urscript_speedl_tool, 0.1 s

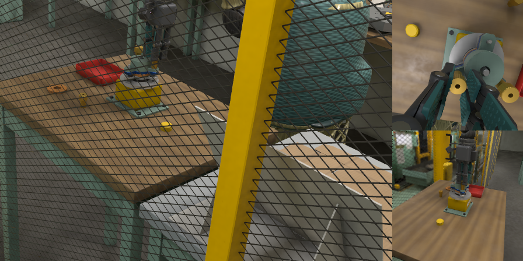R -51 551 1508, -1 100 0, -63 -1 77, 20. Camera 726, 5 46 89, 99 -12 0

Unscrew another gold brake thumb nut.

speedl(in_tool([0.000, 0.000, 0.000, 0.00, 0.00, -2.17]), a=5)
rq_move(255)
